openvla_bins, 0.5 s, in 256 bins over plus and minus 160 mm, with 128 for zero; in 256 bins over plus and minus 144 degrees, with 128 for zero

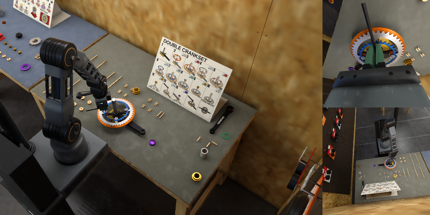R -292 -2 1515, 0 62 78, -24 -76 61, 4. Base. Camera 1273, 0 -63 -78

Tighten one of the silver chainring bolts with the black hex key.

128 128 131 128 137 139 0 128 128 128
